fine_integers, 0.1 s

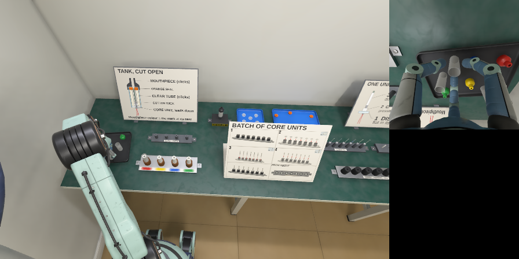R 418 294 50, 0 -1 -100, 50 86 -1, 37, tips 0 -27 147, 23 14 147, -23 14 147. Base. Camera -31 -171 996, 54 4 -84, 4 -100 -2
41814,29352,4973,8191,30321,-123,3742,0,-2671,14653,2290,1350,14669,-2318,1351,14671,0,0,0

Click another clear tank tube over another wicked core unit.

41810,29355,4990,8191,30320,-121,2705,0,-2193,14652,1903,1059,14668,-1932,1061,14670,0,-2,0
